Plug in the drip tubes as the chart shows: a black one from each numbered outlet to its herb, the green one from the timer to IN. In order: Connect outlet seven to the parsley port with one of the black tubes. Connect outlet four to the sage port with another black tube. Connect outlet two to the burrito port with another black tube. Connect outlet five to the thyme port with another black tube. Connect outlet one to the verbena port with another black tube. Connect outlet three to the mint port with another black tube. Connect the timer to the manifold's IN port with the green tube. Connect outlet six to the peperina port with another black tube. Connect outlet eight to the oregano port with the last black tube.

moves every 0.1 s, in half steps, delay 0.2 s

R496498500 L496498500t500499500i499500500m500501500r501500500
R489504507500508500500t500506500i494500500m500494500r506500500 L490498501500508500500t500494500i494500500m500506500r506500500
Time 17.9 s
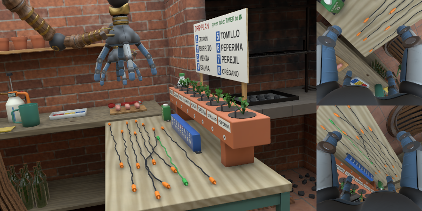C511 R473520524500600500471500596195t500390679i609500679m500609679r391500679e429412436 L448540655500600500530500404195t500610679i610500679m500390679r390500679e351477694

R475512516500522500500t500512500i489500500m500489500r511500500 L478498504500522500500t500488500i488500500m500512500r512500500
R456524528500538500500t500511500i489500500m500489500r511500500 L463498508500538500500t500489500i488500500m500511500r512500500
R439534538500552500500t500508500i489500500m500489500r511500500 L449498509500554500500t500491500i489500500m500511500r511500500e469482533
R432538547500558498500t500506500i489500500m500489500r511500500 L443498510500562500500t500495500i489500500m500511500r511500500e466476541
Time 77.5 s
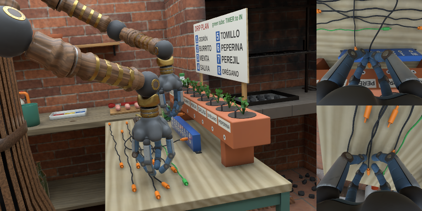C511 R494597475500600500597500475025t500478679i523500679m500523679r477500679e423483412 L516572560505600502417503556003t500511677i512501677m501488676r489500676e451472639

L507508503
hold
hold
Li466499473
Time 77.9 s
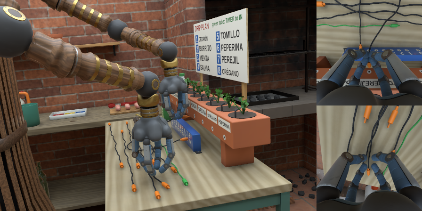C511 R494596475500600500597500475025t500478679i523500679m500523679r477500679e423483412 L518574558506600502417504556002t500511677i512501676m501488676r489501676e452472635

hold
hold
hold
hold
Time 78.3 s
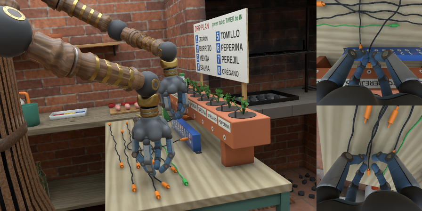C511 R494596475500600500597500475025t500478679i523500679m500523679r477500679e422483412 L518574558506600502417504556002t500510677i512501676m501489676r489501676e452472635

L500498502500500498500
L506498501501500494500
L511500502502500491500
L513500503502500489500
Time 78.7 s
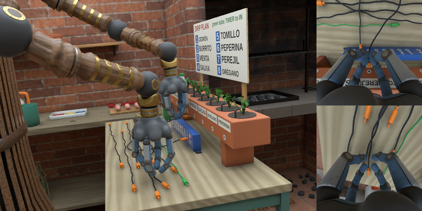C511 R494596475500600500597500475025t500478679i523500679m500523679r477500679e423483412 L519574558508600502417506556002t500510677i512501676m501489676r489501676e452472635

L513502503500500492500
L511502504501500494500
L509502504
L509504504
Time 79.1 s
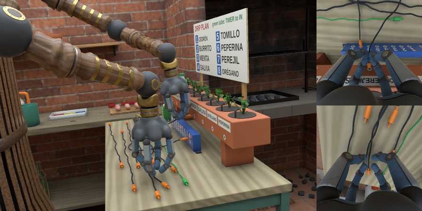C511 R494596475500600500597500475025t500478679i523500679m500523679r477500679e423483412 L523575558514599503418510556002t500510677i512501676m501489676r489501676e452472635

L507502503
L507498503500500498500t500478484i469499476m499530476r531499476
L509496504501500494500t500483489i476499484m499523484r524499484
L511496506500500492500t500484490i478499485m498521485r521499485
